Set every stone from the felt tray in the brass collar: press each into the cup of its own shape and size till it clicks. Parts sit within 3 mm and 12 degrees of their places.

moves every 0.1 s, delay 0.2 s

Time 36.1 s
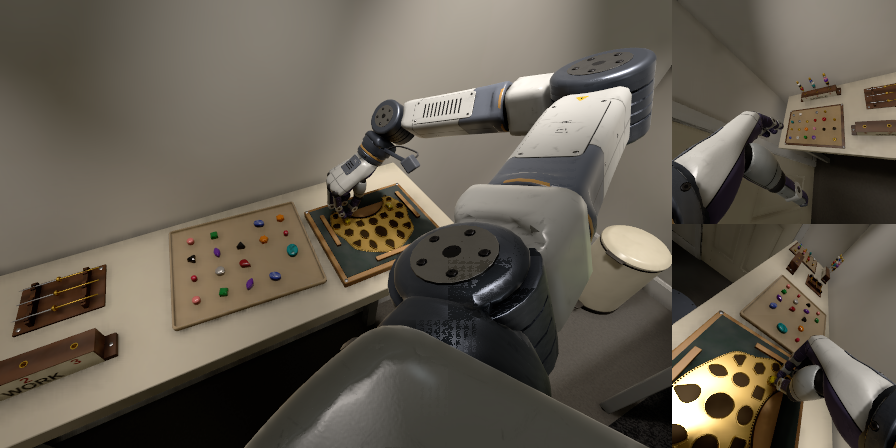C547 R509630383500600500407500463000t515542624i516553625m507544574r490540565l479539559e583546345 L359548240500600500586500449096t515512623i521394624m504394625r487393622l472396602e390543158 E441546

R500515500t500507498i501493498m500500497r500501498l500501498
Rr500501498
R500515501m500500498
hold
hold
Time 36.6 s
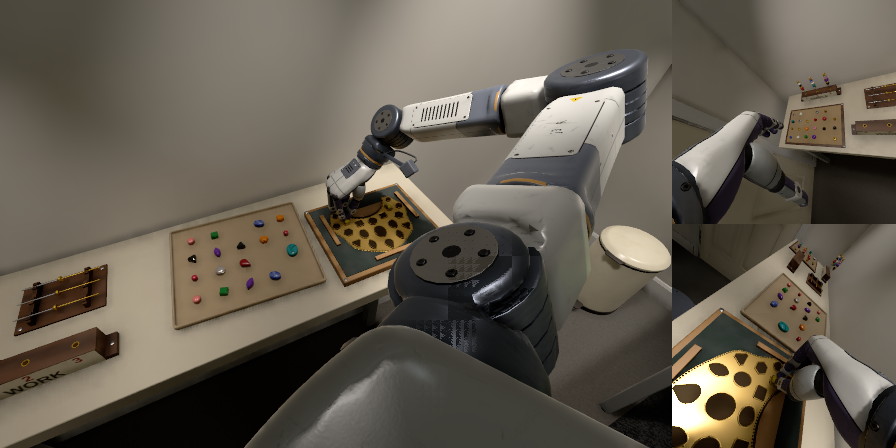C547 R509631384499600501407500463000t515542624i516553626m507544569r490541561l479540555e582546347 L359548241500600500586500449096t515512623i521394624m504394625r487393622l472396602e390543159 E441546

R500505501t501506498i501493497
R498496501t501500499i501499498m500500501r500500501l500500501
R490490500t500489500i499511500m500500504r500500502l500499502
R480486498t500481500i499518500m500500506r500501503l500498503
R466487495i498517501m500500502r500500502l501499503
R453492494i499510500m500500502r500500502l500500502
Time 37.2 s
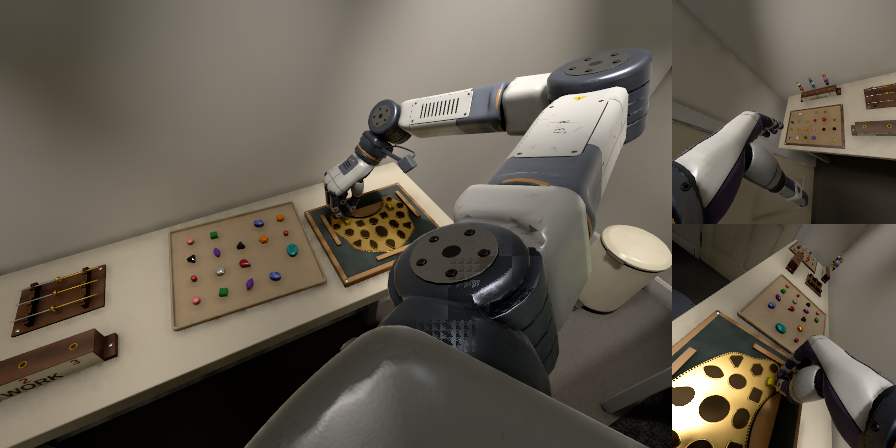C547 R507629383500600500407500463000t515537624i516558625m507544571r490541562l479539556e583546345 L359548240500600500586500449096t515512623i521394624m504394625r487393622l472396602e390543157 E441546

R441497494t500496500
R435500494r500499502l500500501
R431500494
R431500493
R431499492
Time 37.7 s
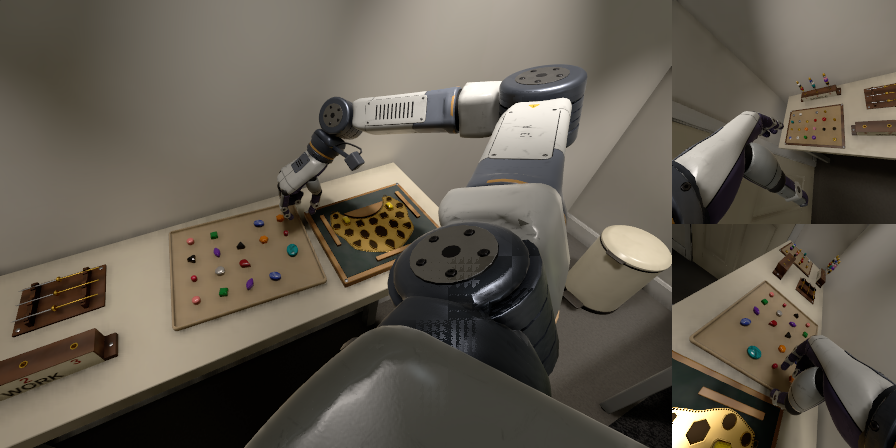C547 R480626380500600500407500463020t515522624i515571625m507544574r490541565l478539559e572553353 L359548240500600500586500449096t515512623i521394624m504394625r487393622l472396602e390543158 E441546

R432500492e447520517
R438504493e449515513
R446508494
R457510495
R467509496
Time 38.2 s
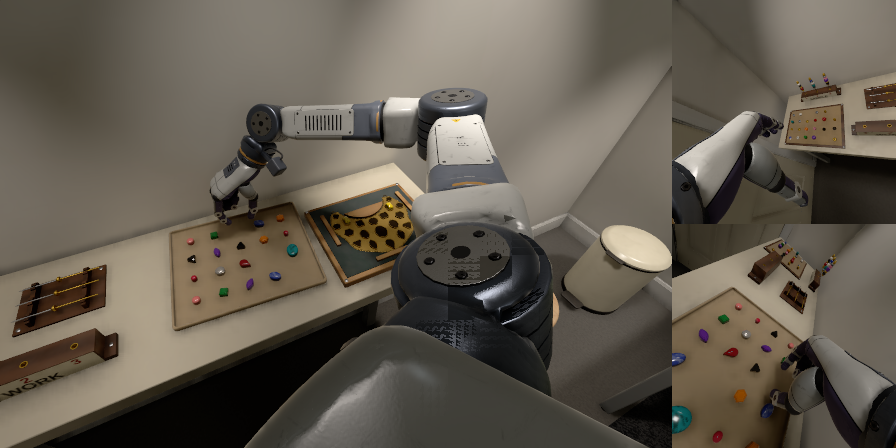C547 R447627377500600500407500463020t515522624i515572625m507544574r490540566l479539559e547564363 L359548240500600500586500449096t515512623i521394624m504394625r487393622l472396602e390543158 E441546

R478508498
R486507499
R492505499
R495503499
R498502500
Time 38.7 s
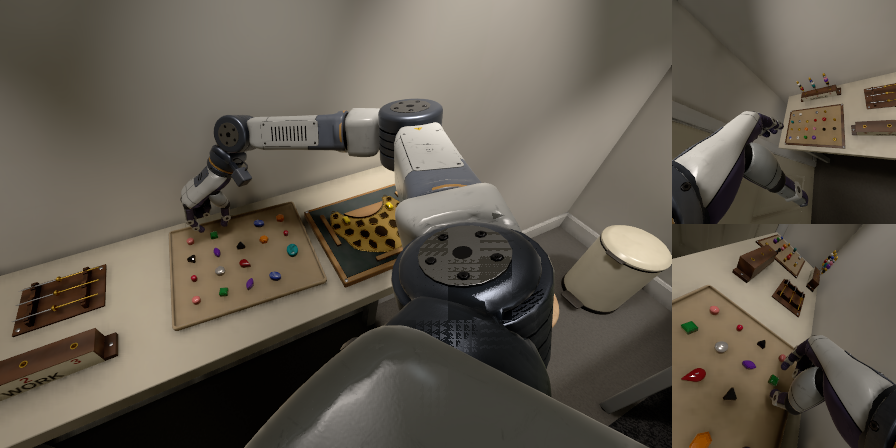C547 R434631375500600500407500463020t515522624i515572625m507544574r490540566l479539559e533569364 L359548240500600500586500449096t515512623i521394624m504394625r487393622l472396602e390543158 E441546

hold
hold
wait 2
R500507500500501500500t500511500i500489500
R500514500500502500500t500502500i500498500r500500499
R500516500t500503500i500496500r499500500
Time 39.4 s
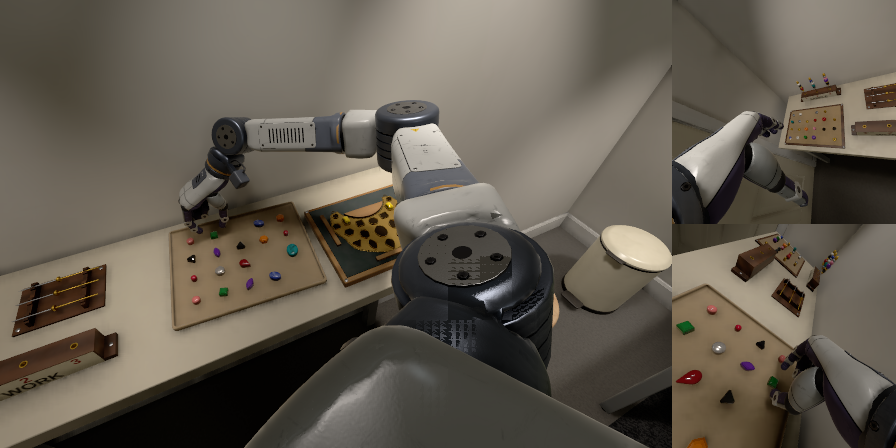C547 R433632375500600500407500463020t515523624i515571625m507544574r490540566l479539559e531569364 L359548240500600500586500449096t515512623i521394624m504394625r487393622l472396602e390543158 E441546

R500511500t500504500i501495500
R500505500t500504500i500495500r500500501
Rt500504500i500495500
Ri500497499
Ri500497499m500500499r500500498l500501499
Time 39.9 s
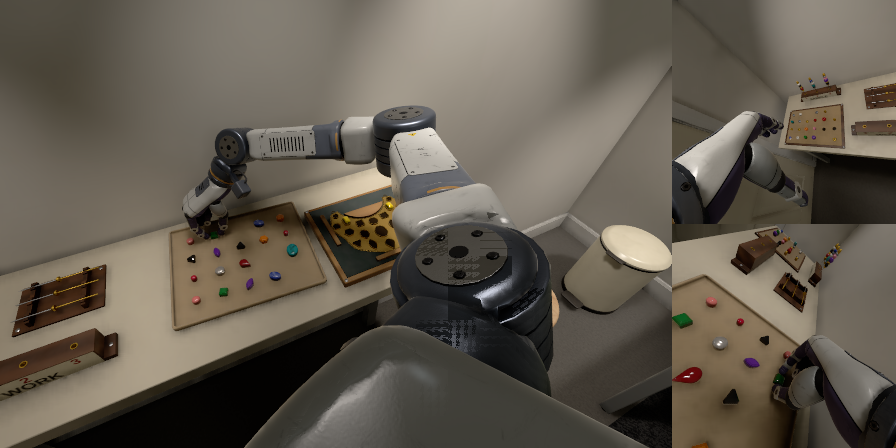C547 R433637375500600500406500465007t515530624i515562626m507544574r490540566l479539559e531571364 L359548240500600500586500449096t515512623i521394624m504394625r487393622l472396602e390543158 E441546

Rt500502499i500497499m500500498
Rr500500498l500501498
hold
Rm500500499r500501499
hold
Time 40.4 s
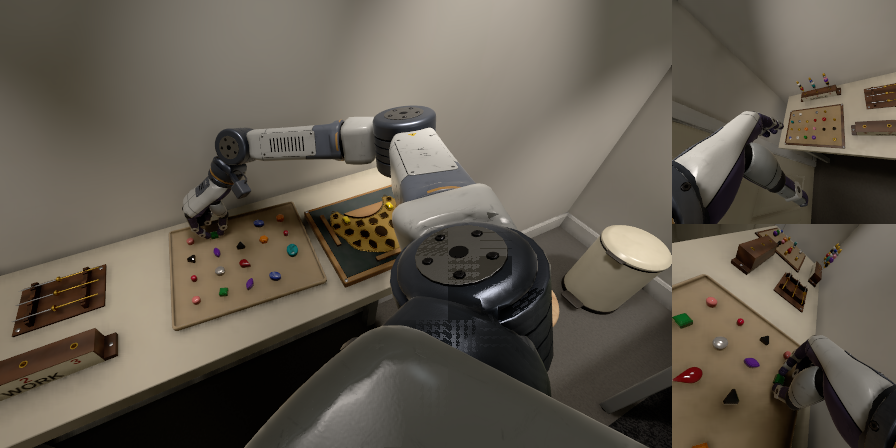C547 R433637375500600500406500465005t515531624i516560625m507544572r490540564l478540558e531571364 L359548240500600500586500449096t515512623i521394624m504394625r487393622l472396602e390543158 E441546

hold
R500498500
R500494500
R500487500
R500483500
R500487500
R500495500
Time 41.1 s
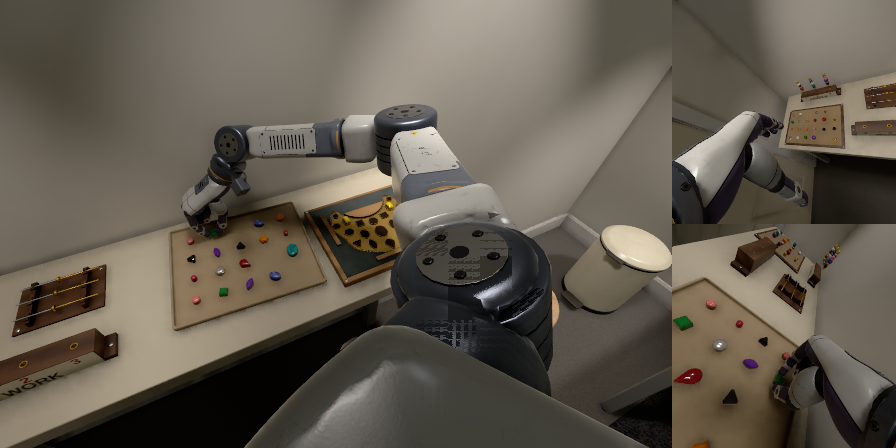C547 R433635375500600500406500465005t515531624i516560625m507544572r490541563l478540557e531570364 L359548240500600500586500449096t515512623i521394624m504394625r487393622l472396602e390543158 E441546

hold
hold
R509494501
R520488502
R534485505
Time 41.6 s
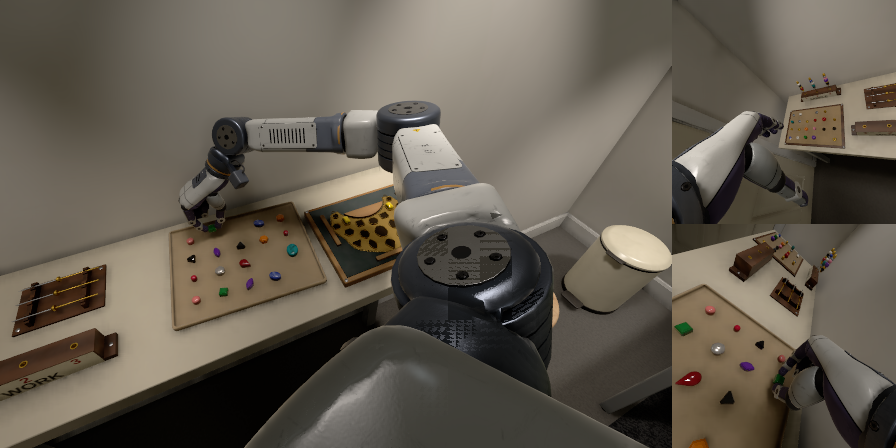C547 R433631375500600500406500465005t515531624i516560625m507544572r490541563l478540557e532569364 L359548240500600500586500449096t515512623i521394624m504394625r487393622l472396602e390543158 E441546

R545488506500499500500
R556493508
R562498508499498500500
R565500509499498500500
R565500508
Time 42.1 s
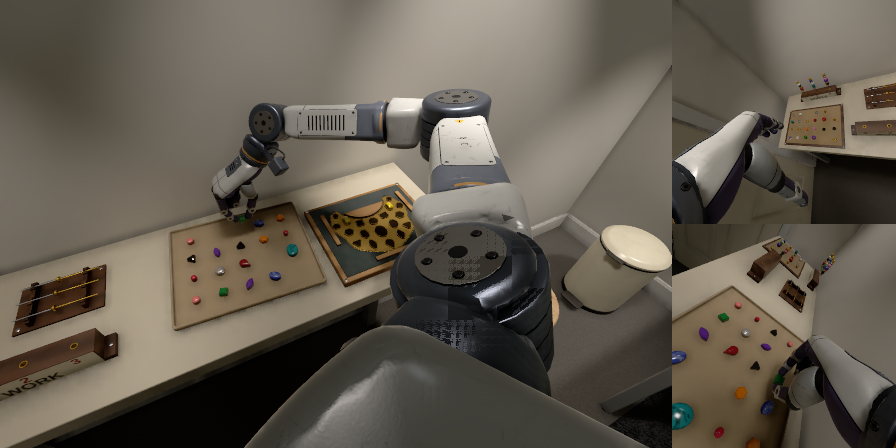C547 R454626378500600500407500464005t515531624i516560625m507544572r490541563l478540557e548564363 L359548240500600500586500449096t515512623i521394624m504394625r487393622l472396602e390543158 E441546

R564500508500498499500
R565500509
R565500509
R566500509499499500500e533481478
R565500509499498500500e529485478
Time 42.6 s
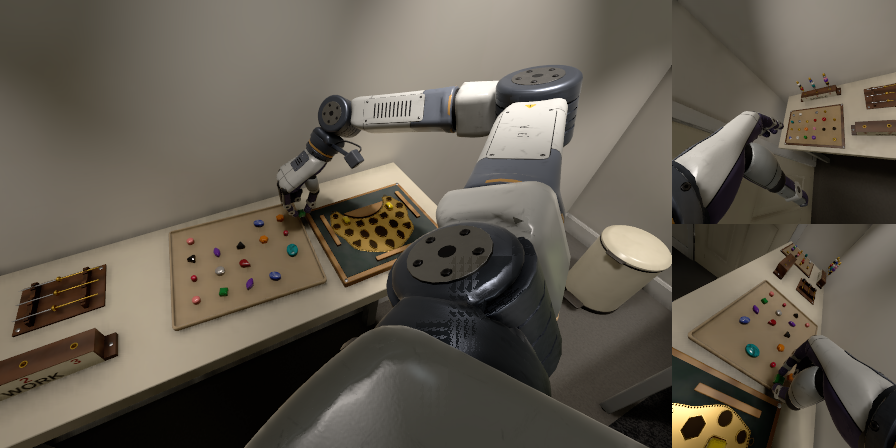C547 R487626382500600500408500461005t515531624i516560625m507544572r490541563l478540557e571553354 L359548240500600500586500449096t515512623i521394624m504394625r487393622l472396602e390543158 E441546

R563500509500498500500e524487480
R559501508e519486482
R552501507500499499500
R541502505
R531504504500499500500
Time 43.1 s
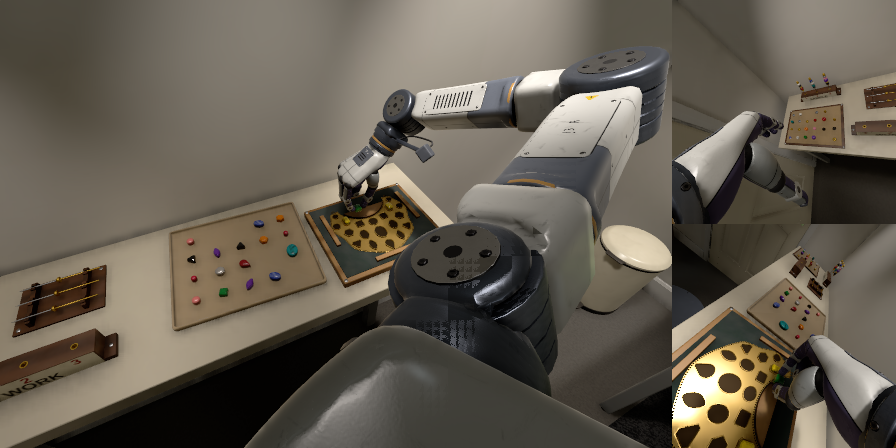C547 R518626386499600500409500459005t515531624i516560625m507544572r490541563l478540557e585545344 L359548240500600500586500449096t515512623i521394624m504394625r487393622l472396602e390543158 E441546

R521506503
R515506502
R508505501
R504504501
hold
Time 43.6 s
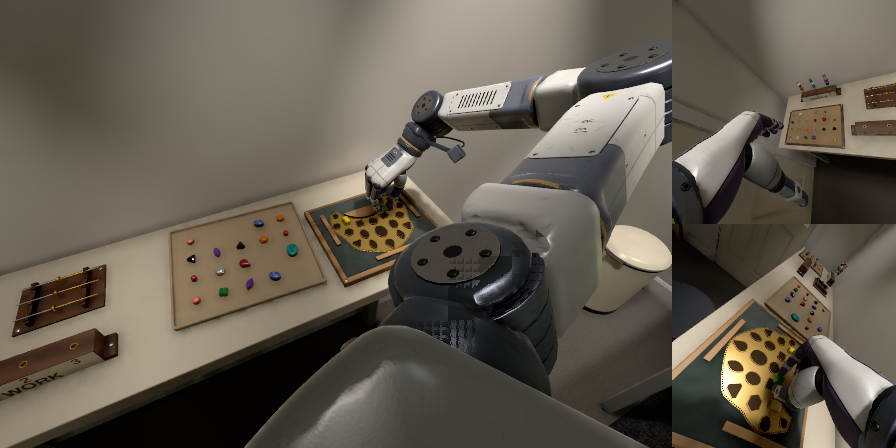C547 R531628388499600500409500458005t515531624i516560625m507544572r490541563l478540557e588543340 L359548240500600500586500449096t515512623i521394624m504394625r487393622l472396602e390543158 E441546

hold
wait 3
R500503500500499500500
R500506500
R500507500
R500507500
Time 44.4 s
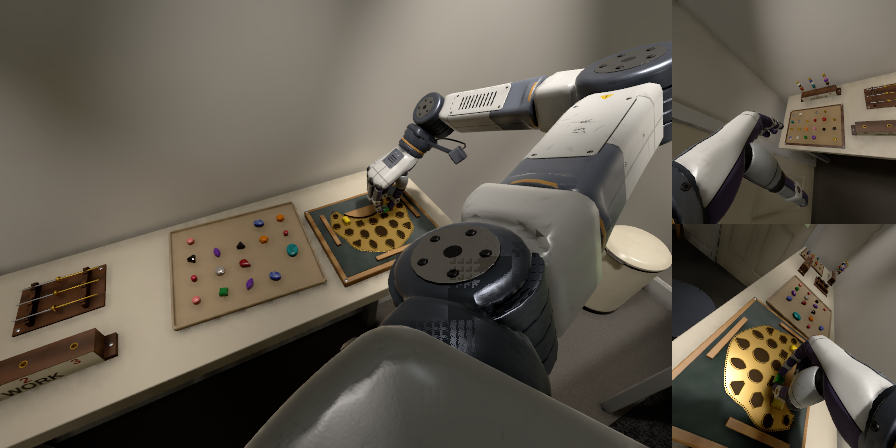C547 R532629388500600500409500458005t515531624i516560625m507544572r490541563l478540557e588543340 L359548240500600500586500449096t515512623i521394624m504394625r487393622l472396602e390543158 E441546

R501506500
R501505500
hold
Rt500501500
hold
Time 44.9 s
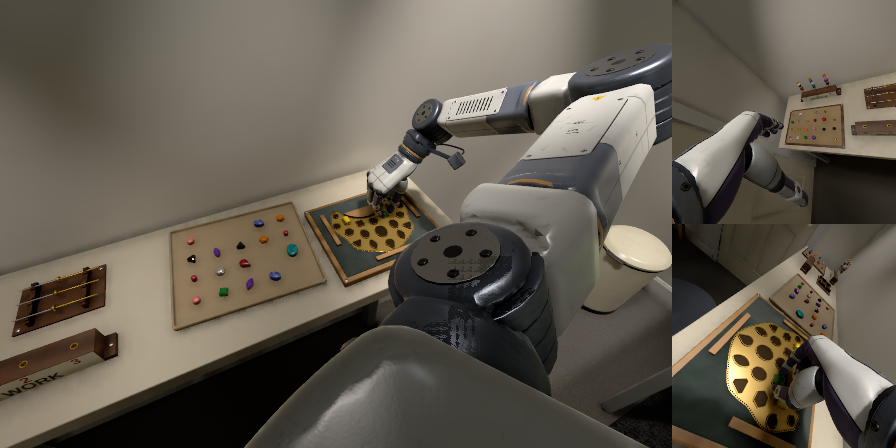C547 R532632388500600500410500457005t515532624i516560625m507544572r490541563l478540557e587544341 L359548240500600500586500449096t515512623i521394624m504394625r487393622l472396602e390543158 E441546

hold
Ri500499500
R500500500t500500499i500500501
Rt500498500i500502500
R500498500
R500494500
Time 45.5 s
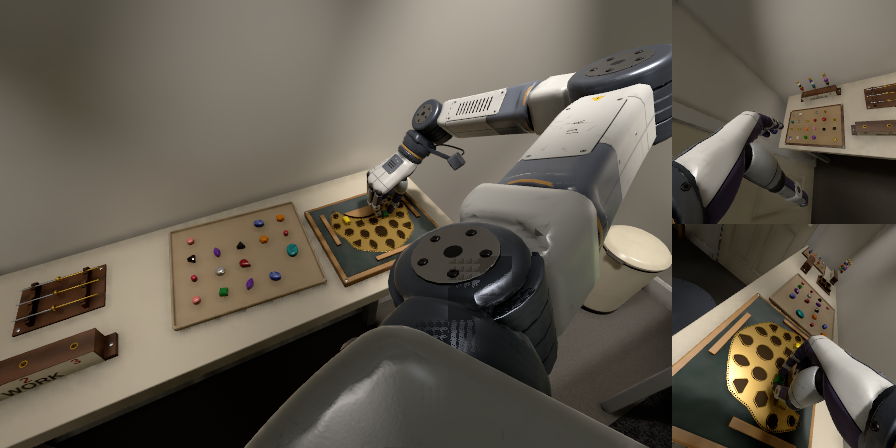C547 R532632388500600500410500457006t515531623i515561626m507544572r490541563l478540557e587544341 L359548240500600500586500449096t515512623i521394624m504394625r487393622l472396602e390543158 E441546

R500490500t500501500i499502500m500500501
R500491501t500500501i499502500m500500502r500500501l500500501
R500494501i500502500r500500502
Ri500502500
R500500501t500499500m499500501r500499501l501500501
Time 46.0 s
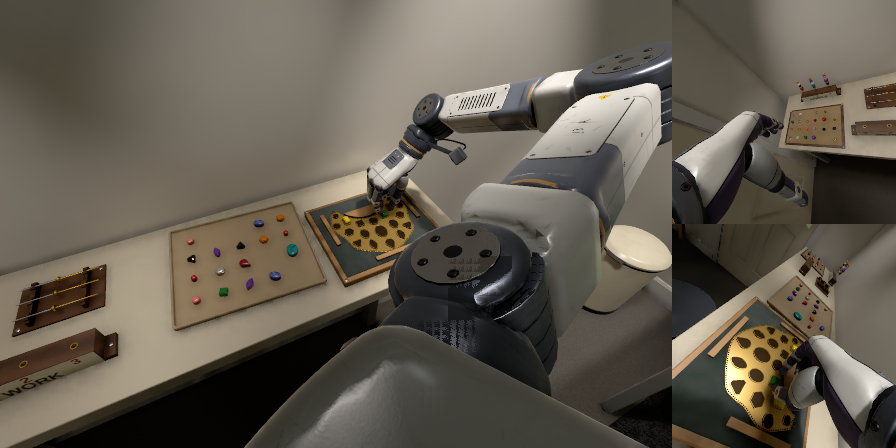C547 R532629388500600500410500457008t515530624i515563625m507544573r490541564l478540558e588543341 L359548240500600500586500449096t515512623i521394624m504394625r487393622l472396602e390543158 E441546

Rr500499501
hold
Rl500499501
Rt500506500i500496500
hold
Ri500496500
Rt500505500i500496500
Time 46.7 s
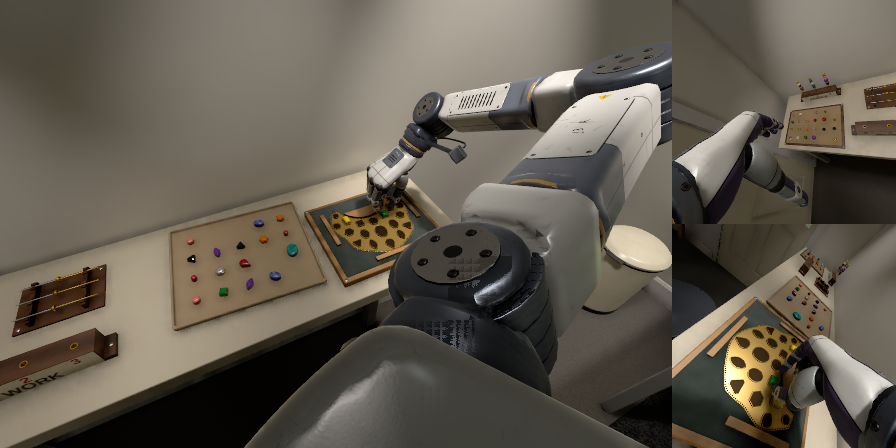C547 R532629389500600500410500457008t515530625i515563625m506544574r490540566l479539560e588543341 L359548240500600500586500449096t515512623i521394624m504394625r487393622l472396602e390543158 E441546

Rt500505500i500496500
Rt500505500i500496500
Rt500505500i501495500
Rt500505500i501495500
R500503500t500503500i501495500
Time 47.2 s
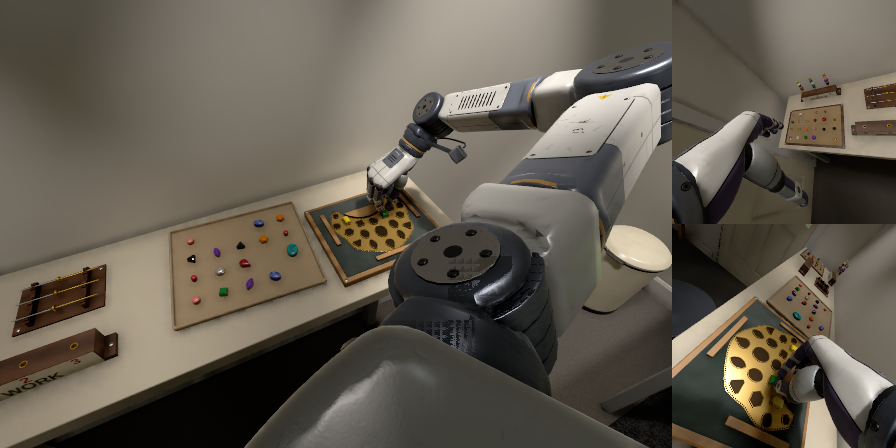C547 R532629389500600500410500457000t515539625i516557625m506544574r490540566l479539560e588543341 L359548240500600500586500449096t515512623i521394624m504394625r487393622l472396602e390543158 E441546

R500508500t500504499i500497499
R500512500t501510497i501491497m500500498r500501498l500501498
R500514500t501507498i501494498m500500497r500500497l501500497
R500516500t501508497i501493497r500500497l501500497
R501515500499499499500t500502499i500499500r500500499l500500499
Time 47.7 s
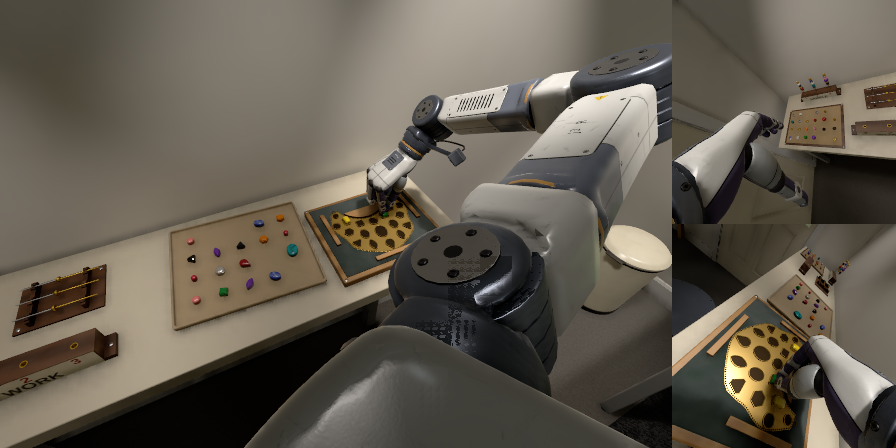C547 R532630389499600500409500458000t515541625i516552626m506544574r490540566l478539559e587544341 L359548240500600500586500449096t515512623i521394624m504394625r487393622l472396602e390543158 E441546

Rt500503499i500498499m500500501r500500501l500500501
Rt502511497i502490497m501500500r500501500l500501500
Rt501515496i502487495m500500497r500501498l500501498
R500513500t501509498i501492497m500500498r500500498l500500498
R500505501t500502499i500498499m499500500r500499500l500499500
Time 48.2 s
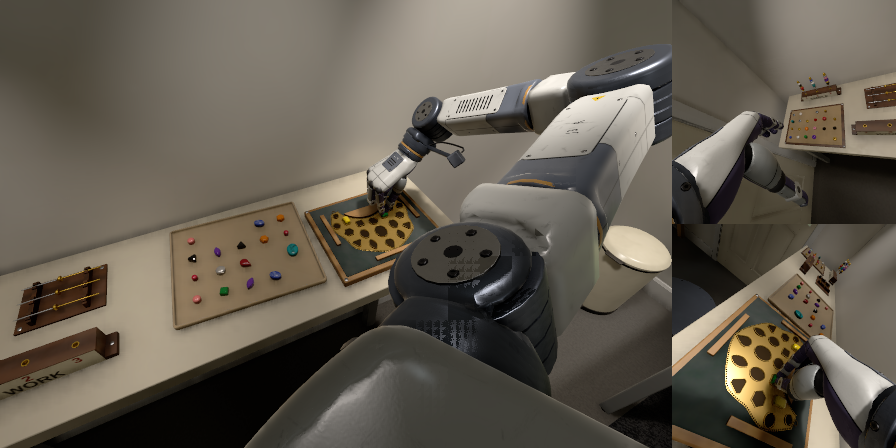C547 R532631390500600501409500458000t514542624i516554626m506544572r490540564l479539558e587544343 L359548241500600500586500449096t515512623i521394624m504394625r487393622l472396602e390543159 E441546

R499497500t500498499i499503500m500500502r500500502l500500501
R492491496499500500500t500496499i499507501m500500502r500500502l500500502
R484486490500502500500t500491499i498511500m500500502
R472487482500503500500t501483500i499520500m500500502r500500502
R462492476500504500500m500500502l500500501
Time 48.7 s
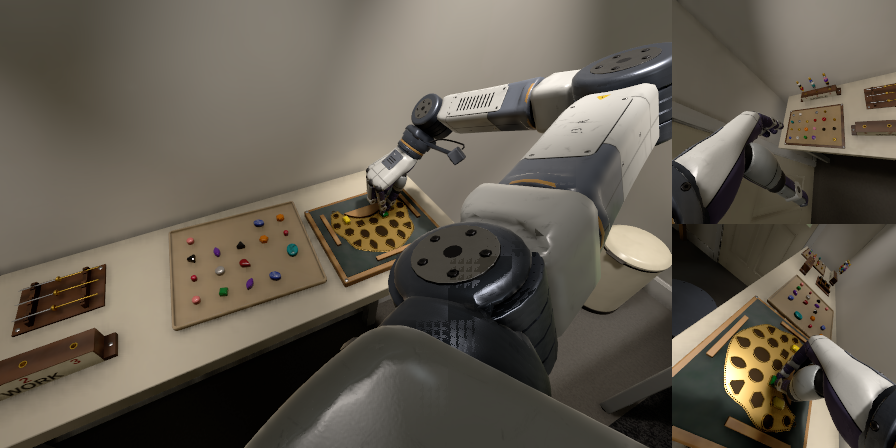C547 R531629388500600500410500457000t514539625i516552626m506544571r490540564l478540557e588543340 L359547240500600500586500449096t515512623i521394624m504394625r487393622l472396602e390543157 E441546

R452497471500505501500i500510499
R447500469500506500500l501500501
R444500467500506500500
R444500466500507501500l501500501
R445500465500507501500
